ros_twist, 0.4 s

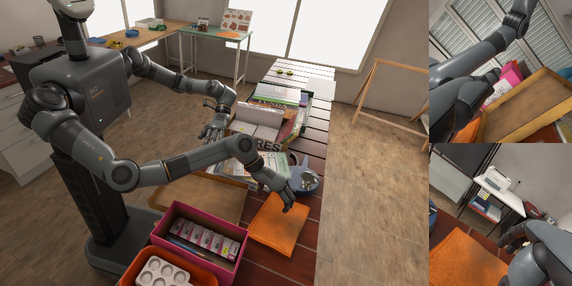R 771 -114 1047, 17 -4 -98, 94 -28 17, 79, tips 17 -1 124, 28 93 125, 6 95 125, -17 94 121. L 509 65 1061, 3 -37 -93, -5 93 -37, 26, tips 58 -103 74, 33 -139 101, 6 -152 101, -22 -143 99. Base. Camera 685 -645 1662, -18 76 -63, 96 27 4

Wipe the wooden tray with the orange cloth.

right_twist: {linear: {x: 0.066, y: -0.023, z: -0.139}, angular: {x: 0.08, y: 0.27, z: -0.04}}
right_gripper: {position: 0.065}
right_thumb: {thumb_x: 0.001, thumb_y: 0.017, thumb_z: 0.001}
right_index: {index_x: 0.000, index_y: -0.010, index_z: 0.001}
right_middle: {middle_x: 0.000, middle_y: -0.008, middle_z: 0.000}
right_ring: {ring_x: 0.000, ring_y: -0.004, ring_z: 0.000}
left_twist: {linear: {x: 0.000, y: 0.000, z: 0.000}, angular: {x: 0.00, y: 0.00, z: 0.00}}
left_gripper: {position: 0.026}
left_thumb: {thumb_x: 0.000, thumb_y: 0.000, thumb_z: 0.000}
left_index: {index_x: 0.000, index_y: 0.000, index_z: 0.000}
left_middle: {middle_x: 0.000, middle_y: 0.000, middle_z: 0.000}
left_ring: {ring_x: 0.000, ring_y: 0.000, ring_z: 0.000}
cmd_vel: {linear: {x: 0.000, y: 0.000}, angular: {z: 0.000}}
